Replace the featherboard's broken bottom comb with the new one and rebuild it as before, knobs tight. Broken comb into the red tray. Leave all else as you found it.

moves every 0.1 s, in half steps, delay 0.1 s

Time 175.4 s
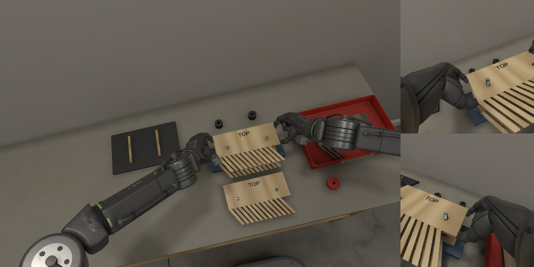C564 R539682333454589491483500598027t512512605i512567605m505536562r492534556l482532550e630629281 L489682323545589510521500402027t512488605i513433605m506464562r492466555l482468550e426614244

R490532494 L512532498t514499500
R490522494t515502499 L510522498
R492512496 L508512498i501501501
R498504496 L504504498
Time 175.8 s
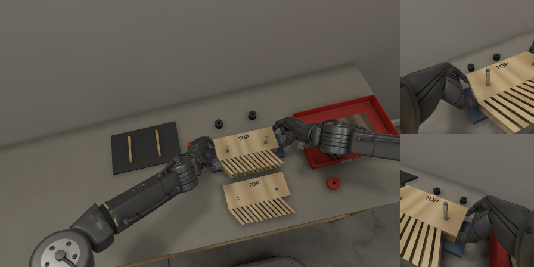C564 R539688333454589492483500598027t512512604i513567605m505536562r492534556l482532550e630631281 L489688323545589510521500402027t512487605i513433605m506464562r492466555l482468550e427618245

R504502498 L496502496
R512504500 L488504496
R518504502t513501500 L480506494t512500500
R524504502i499500500 L476504494t509500499i499500499
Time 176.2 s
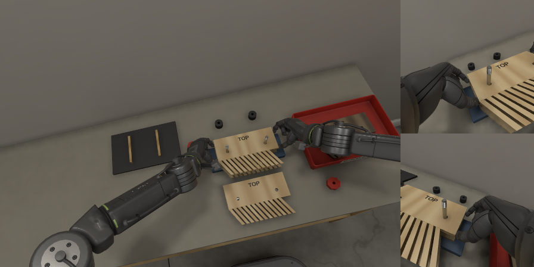C564 R540689333454588491482500598026t516513604i514566605m505536562r492534556l482532550e630632281 L488689322546588510521500402026t516487605i514434606m506464562r492466555l482468550e426619245

R520502502t506501500 L480502494t505500499
Rt504500500 Lt503501499
Rt495499500 L494500496t494501500
Rt490499500 Lt490501500
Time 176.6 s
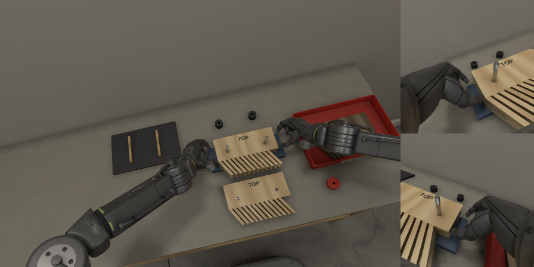C564 R543690333454588492483500598025t525513604i513566605m505536562r492534556l482532550e632632280 L485690322546588510521500402026t524487604i513434605m506464562r492466555l482468550e425619243

Rt489499500 Lt490500500
R502498498t492499500 Lt494500500
L500498498
R500488498502496498500t498500500 L500488500500502502500
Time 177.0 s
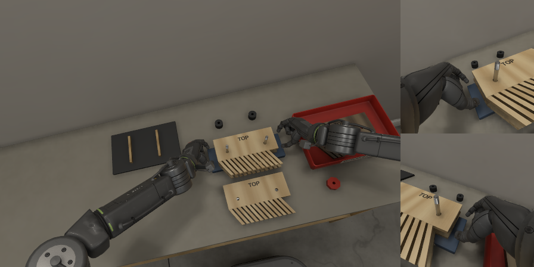C564 R543690333454588492483500599026t514512605i513566605m505536562r492534556l482532550e632632280 L485690322546588510521500402027t514488604i513434605m506464562r492466555l482468550e424619243

R498472502504492494500 L502472502500508506500
R486456516506484488500 L506456518502516512500
R472446534508476482500 L514446542502524518500e538448534
R450454562510470478500 L522454576502530524500e556466554
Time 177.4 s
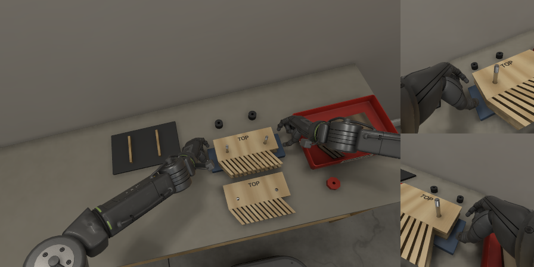C564 R543687334456589491480499598027t513512605i513566605m505536562r492534556l482532550e632630280 L485687322544589508518500402027t513488604i513434605m506464562r492466555l482468550e425616243

R432468588510464476500 L533468606502536528500e576498576
R421486606512462474500 L539484626502538530500e594526589
R417498612512460472500 L541498632502540530500
R425518598514462474500 L539520614502538528500
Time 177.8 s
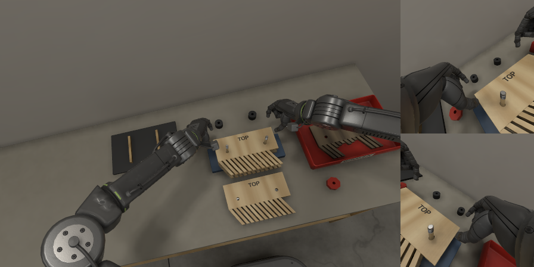C564 R534682346470595489462499593027t513512605i513566605m505536562r492534556l482532550e618624288 L488681336532595502500502400027t513488604i513434605m506464562r492466555l482468550e435613253

R438542574514464474500 L532544588502538526500
R458558544512468480500 L522560554502532524500
R478562522510476484500 L514562526502524518500
R492548506508484490500 L506548508502514512500
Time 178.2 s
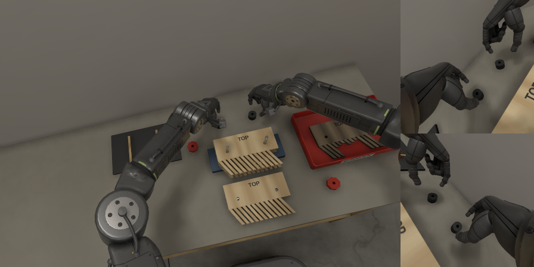C564 R524687359485598490444500583027t513512605i513566605m505536562r492534556l482532550e597629293 L493686353518598497480501402027t513488604i513434605m506464562r492466555l482468550e450623265

L502530498
L500512496
L502504496502502502500
hold
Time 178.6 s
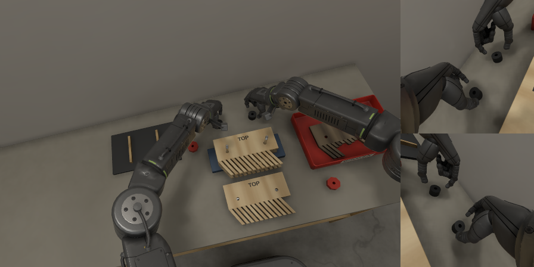C564 R523693361490599493438500579027t513512605i513566605m505536562r492534556l482532550e593633293 L493693354513599496474500404027t513488604i513434605m506464562r492466555l482468550e454628266

hold
R500510498 L500508498
R500520498498500498500t500502500i500498500 L500518496t500498500i500502500
R500530498t500505500i500495500r500500499 L500528496t500495500i500505500
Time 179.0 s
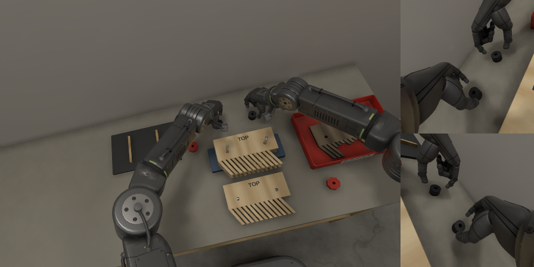C564 R523693361490599493438500579027t513512605i513566605m505536562r492534556l482532550e593633293 L493693354512599497473500404027t513488604i513434605m506464562r492466555l482468550e454628266

R500534496t500502500i500498500r499500500 L500532498t500498500i500502500
R502528496500500500500t500502500i500498500e488514498 L500528498t499499500i500501500
R500518496t501508499i501492499m500500499r500500499l501501499 L502520496t500493499i501506499m500500499l500500499
Rt500502500i500497500m500501500r501500500l501500500 Lt500499500i500501500m499500500l500499500
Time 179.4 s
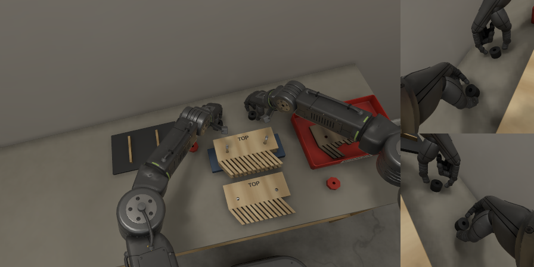C564 R523698361491599492438501579022t513515605i513563605m505536562r491534555l482532550e591636293 L493698354512599497473500404023t513485604i513437605m506464562r492466555l482468550e455632266

Rt500507499i500492499m500500499r500500499l501500499 Lt500494499i500507499m500500499l500500499
Rt499497500i499503500m500500501r500500501l500500501 Lt499502501i499498501m500500501l500500501
Rt499500500i500501500 L500498498t500499500i500501500
Lt500498500i500502500m500500501l501500500
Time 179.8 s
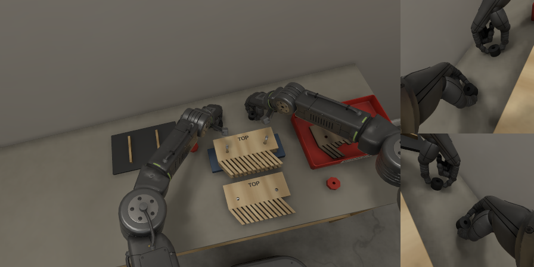C564 R523699361491599492438501579014t513520604i513557605m505537562r492534555l482533550e591636293 L493699354512599497473500404016t513481604i513441605m505464562r492466555l482467550e455632266

Rt500502500i500498500 Lt501492499i501508499m500500498r500500499l500500498
Ri500499500 L500498496t500496500i500504500m500499500r500500501l501500500
Rt501506499i501494499m500500499r500500499l500500499
Rt500503500i500497500 Lt500493498i501507498m500500499r499500499l500500499
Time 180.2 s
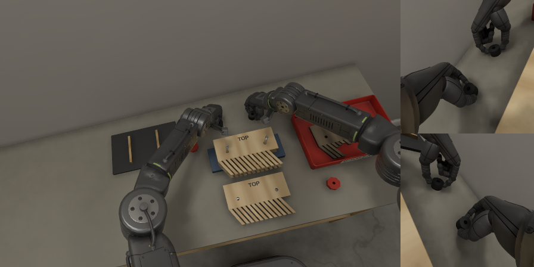C564 R523699361491599492438501579015t512520604i513558605m505536563r492534556l482533551e591636293 L493699354512599497473500404013t513479604i513443605m505464561r492466555l482467549e455632266

Rt500504499i500496499 Lt501487496i502513496m500500497r500500497l500500498
Rt501509498i501491498m500500498r500500498l500500498
Rt502514496i502487496m500500497r500500497l501500498 Lt501486496i502513496m500500497r500500498l501500498
R502498496t501513497 Lt501487497m500500497r500500498l501500498
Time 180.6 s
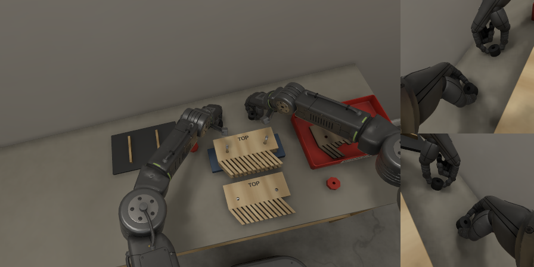C564 R523699361491599492438501579012t513522604i513557605m505536561r492534555l482533549e591636293 L493699354512599497473500404012t513478604i513444605m506463559r492466553l482467548e455632266

Rt501513497i501487497m500500497r500500498l501501498 Lr500500498
Rm500500497r500500498 Lm500500497r500500498l500500498
Ri501487496r500500498l500500498
Rm500500497r500500498l500500498 Li501513496m500500498r500500498l500500498
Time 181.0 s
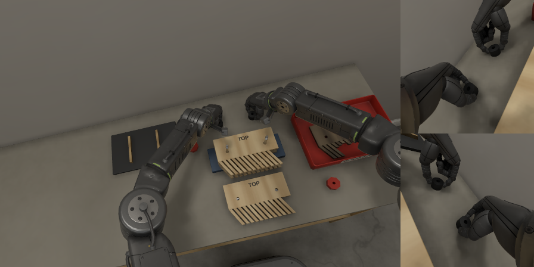C564 R523699361491599492438501579011t513523604i513556605m505537557r492534552l483534547e591636293 L493699354512599497473500404011t513477604i514444605m506463556r492467551l483467546e455632266

hold
Rt501514496m500500498r500500498l500500498 Lm500499498r500499498l500499499
hold
Rm500501498r500501498l500501499
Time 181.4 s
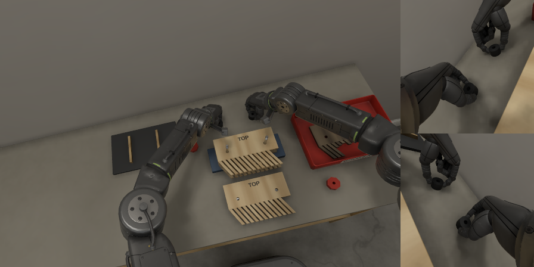C564 R523699361491599492438501579011t513522604i512556605m505537554r492534549l482534544e591636293 L493699354512599497473500404012t513478604i513444605m506463553r492466549l482467544e455632266

hold
Lr499499499l500499499
L502496496
Rr499501499l500501499
hold
L500498496
hold
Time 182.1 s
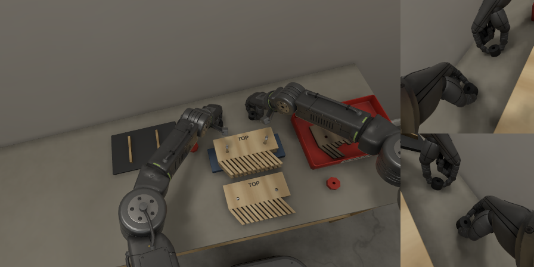C564 R523699361491599492438501579012t513522604i512556605m505538553r491535547l482535543e591636293 L493699354512599497473500404012t513478604i513444605m506462553r491465547l482465543e455632266

L500498496
hold
R500496494 L500494494
R502490492 L500490494
R502478484500498500500 L502478486500504500500e494482500
R506460474500494500500 L506460474500506500500
R508438458500490500500 L510438458500510500500
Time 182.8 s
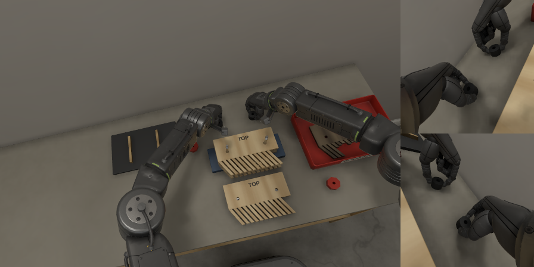C564 R523698360491599492438501579012t513522604i512556605m505538553r491535547l482535543e592635293 L493698353512599497473500404012t513478604i513444605m506462553r491465547l482465543e454631266

R512416440500486500500 L512418440500514500500
R514402428500482500500 L514402428498518500500
R514394420500480500500 L514394422498520500500
R514394416500480500500t500514496r500501500e564438484 L516394418498520500500e450432460
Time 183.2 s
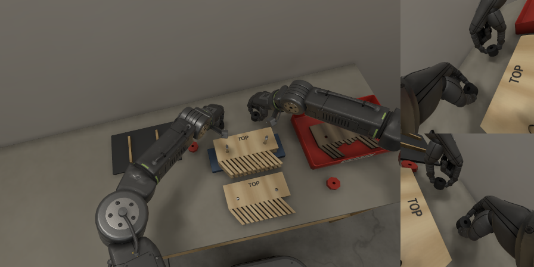C564 R525688353491599492433500575012t513522604i512556605m505538553r491535547l482535543e601628292 L495687346512599497467501406012t513478604i513444605m506462553r491465547l482465543e447622263

R516402412500480500500e560440482 L516400414500520500500
R516420408498480500500 L518418410500520500500
R516444408498480500500 L518444408498520500500
R514470418498482500500 L516470420498518500500
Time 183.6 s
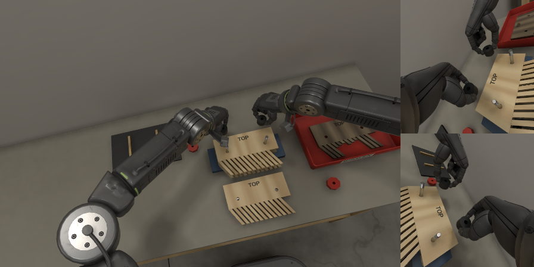C564 R527672340492599492426500567011t512523604i512556605m505538553r491536547l482535543e611618290 L497672334511599496457501410012t513478604i513444605m506462553r491465547l482465543e439611256

R512490436498486500500 L512492438498514500500
R508502458 L508502460
L504504478
hold
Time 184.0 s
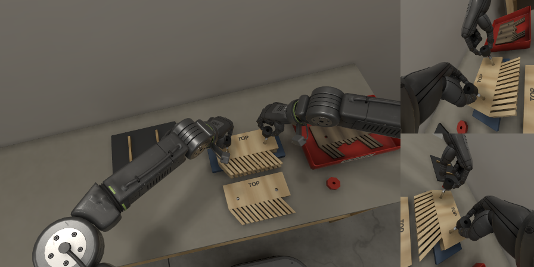C564 R529669329493599491421500561011t512523604i512556605m505538553r491536547l482535543e618617287 L499669323510599494450500414012t513478604i513444605m506462553r491465547l482465543e434609251

R500500494
hold
hold
hold
hold
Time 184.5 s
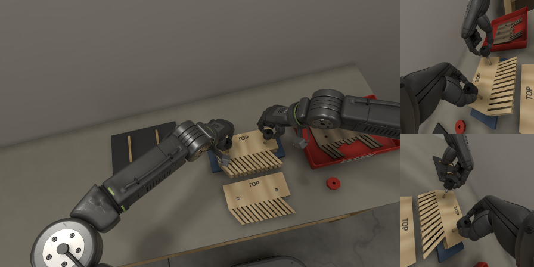C564 R529670328493599490420501560011t512523604i512556605m505538553r491536547l482535543e618617287 L499669322511599494449500414012t513478604i513444605m506462553r491465547l482465543e434609250

hold
R500500500 L500500498
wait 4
R500500498 L500502498
R500504498 L500504500
R500508498 L500510500
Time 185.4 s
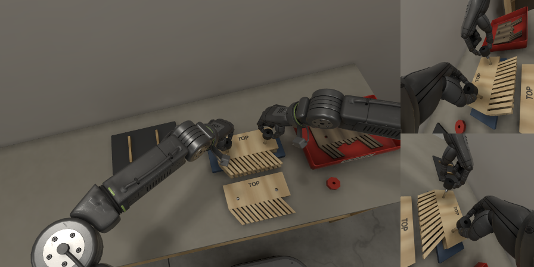C564 R529670328493599490420501560011t512523604i512556605m505538553r491536547l482535543e618617287 L499669322511599494449500414012t513478604i513444605m506462553r491465547l482465543e434609251

R500514498 L500516500
R500514498 L502516500
R500514498 L502514498
L502508498
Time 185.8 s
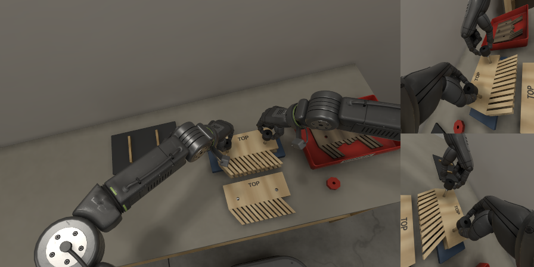C564 R529672328493599490420501560011t512523604i512556605m505538553r491536547l482535543e618618287 L499672323511599494449500414012t513478604i513444605m506462553r491465547l482465543e434610251

L500504498
hold
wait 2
R502506498 L500506498
R502516498 L500516496
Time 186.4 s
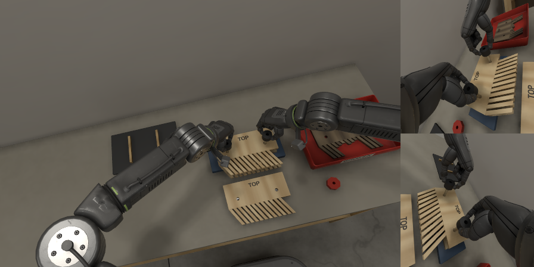C564 R529673328493599490420501560011t512523604i512556605m505538553r491536547l482535543e618619287 L499673323511599494449500414012t513478604i513444605m506462553r491465547l482465543e434611251

R502534498 L500534496e506510508
R500546498 L502546496
R500550498e492516504 L502550498
R500546498 L500548498
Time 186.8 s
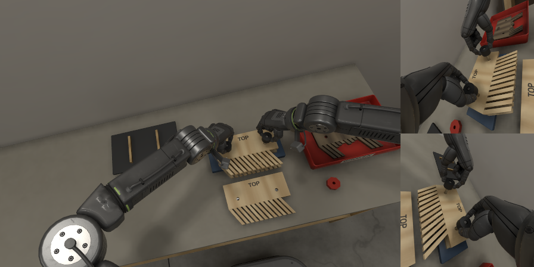C564 R529677328493599490420501560011t512523604i512556605m505538553r491536547l482535543e618621288 L499677323511599494449500414012t513478604i513444605m506462553r491465547l482465543e434612252

R500534496 L500534498
R500520496 L500522498
R500510496
hold
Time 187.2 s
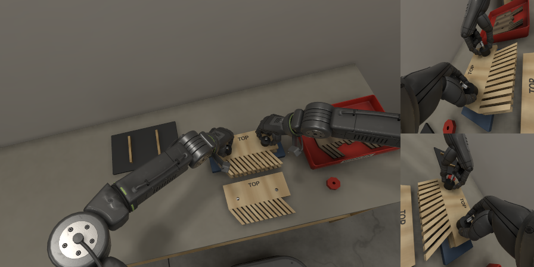C564 R529683328493599490420501560011t512523604i512556605m505538553r491536547l482535543e617622288 L499683323511599494449500414012t513478604i513444605m506462553r491465547l482465543e435615253

hold
hold
hold
Rt502510498i502491498 Lt501490498i501510498r500499500
Rt501504499i501497499 Lt500496499i500503499
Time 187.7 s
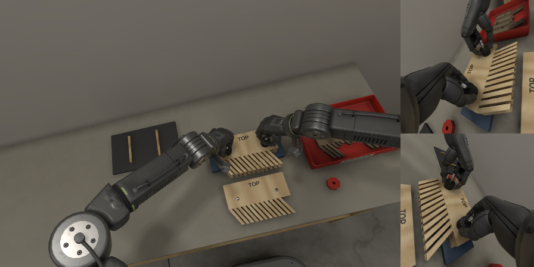C564 R529684328493599490420501560011t512523604i512556605m505538553r491536547l482535543e617623288 L499684323511599494449500414012t513478604i513444605m506462553r491465547l482465543e435615253

Rt500499500i500501500 Lt500501500i500499500r500501500
Lt500501500r500501500
R500498498 L500498498
R500496498t500499500i500501500 L500494498
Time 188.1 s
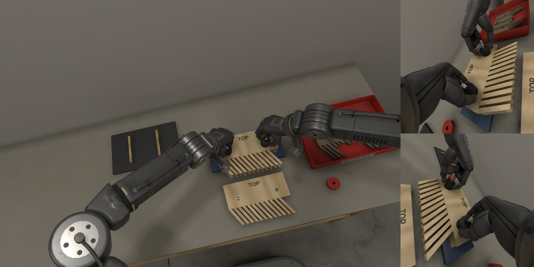C564 R529684328493599490420501560014t512521604i513558605m505538553r491536547l482535543e617623288 L499684323511599494449500414014t513479604i513442605m506462553r492465548l482465543e435615253

R500488498500502502500t500497500i500503500 L500488498500498498500t500502500i500498500
R502464498498510504500t500492500i500507500m500499503r500500501l500499501 L500464498500490496500t500507500i500493500m500501503r500500502l500501502
R504438496496518508500t501494500m500500505r500498505l500498504 L498440494498482490500t500508500i500492500m500501506r500501505l500501504
R510416486494528512500i500504500m500500506r500499504l500499503 L496416482498472486500t500505500i500495500m500502506l500501504e480456472
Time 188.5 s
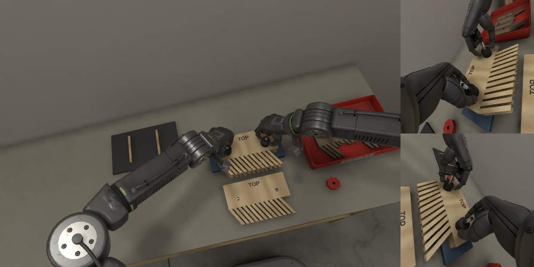C564 R529681328492599489422500562021t512516604i512562605m505537554r491536548l482535543e617622288 L499681323512599494451500413020t513483604i513438605m506463554r492466549l482466544e435615253

R520408472490536516500m500500505l501499505 L492408464498464482500i500499500m500500505e468450456
R538424442490542518500m500500504r500498503 L484422432496458480500m500500504r500500502e452454436
R556450418488544520500t500498500i500502500m500500503r500498503 L477450400496454478500t500502500i500499500r500500502l500500501e438474418
R567484400488544520500m500500502 L471486380496454476500l500500501
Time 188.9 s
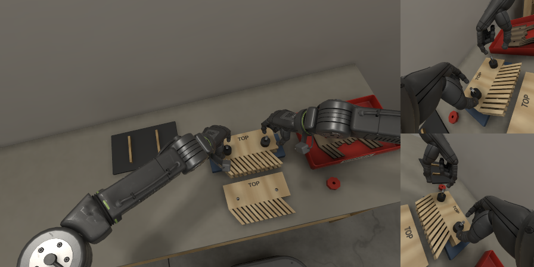C564 R532669324481597488435497576024t513514604i512565605m505537560r492534553l482533548e624616285 L498668317522597496469503405024t513486604i513435605m506464561r492466553l482467547e430607247

R569516396488544520500l500500501 L471518374496454476500r500500502l500500501
R561554406488544520500r500501501 L473556388496454476500l501500501
R552588420486546520500 L477588406494454476500l501500501
R542612436486544520500r500501501 L482612424494456476500
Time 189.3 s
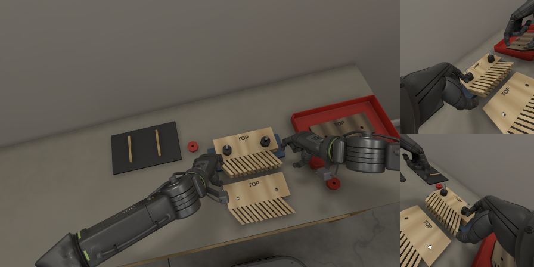C564 R542671309468594488456496590026t512513604i512566605m505537562r492533554l482533549e638619275 L494671299535594502494504400027t513488604i513434605m506464562r492466555l482467549e419611232

R536620448488542520500e524558474 L486620436496458478500l500500501e478594470
R528604458490534516500r500500501e520566474 L490604450498464482500
R520578468494526512500e512550482 L494578462498474486500
R512548480e506540488 L496546478498484492500
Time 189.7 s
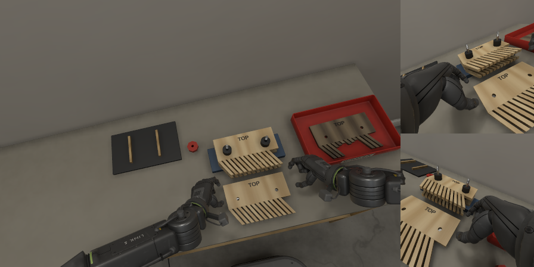C564 R547688301456589490476499597026t512513604i512566605m505537562r492534555l482533550e644630270 L492689290544589508516501401027t513488604i513434605m506464562r492466555l482467550e415625226

Re500520496
L500508494
hold
hold
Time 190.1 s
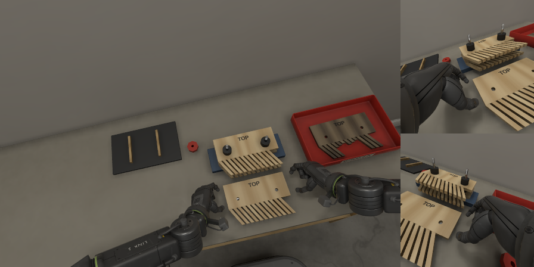C564 R548693299454589492481499598026t512513604i512566605m505537562r492534556l482533550e645635268 L492693288546588510521500402027t513488604i513434605m506464562r492466555l482467550e414630225

hold
R500508496498500500500 L502508498
R498518496 L504518500
R496530496 L506530500
R492536496 L508534500502500500500
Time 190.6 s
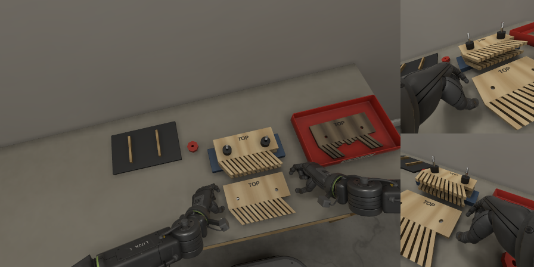C564 R548694299454588491481500598026t512513604i512566605m505537562r492534556l482533550e645635268 L492695288546588510521500402027t513488604i513434605m506464562r492466555l482467550e415630226

R490530496 L510530500
R488520496500500502500 L512520500
R486508496 L514510500
R486504496 L514504500
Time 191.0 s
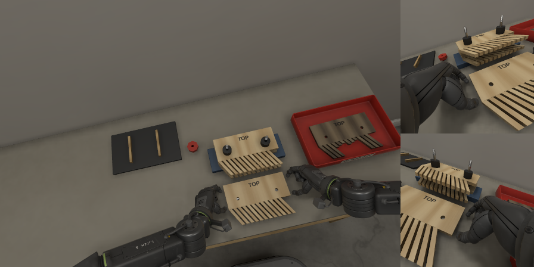C564 R547699299454588491481500598026t512513604i512566605m505537562r492534556l482533550e643638269 L494699288546588510521500402027t513488604i513434605m506464562r492466555l482467550e416634227

R486500496 L514500502
R486498496 L514498502
R488496496 L512496500
R490490494t502499501 L510490500
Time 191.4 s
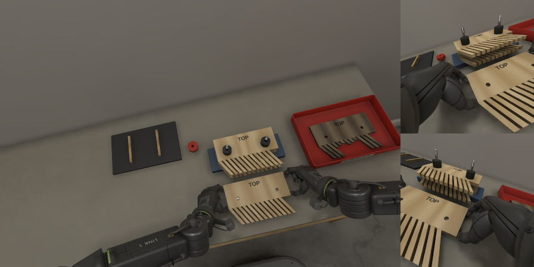C564 R545699299454588491481500598027t510513604i512567605m505537562r492534556l482533550e642639271 L495699289546588510522500402027t511488604i512434605m506464562r492466555l482467550e417635229

R492474494500500500500t504499501 L510474498t503500501i501499501
R494452494i502500501 L508452498e502470506
R494424496t506499500 L508424498t505501501i502500501
R494402494i503499501e504446504 L508402498t507502501
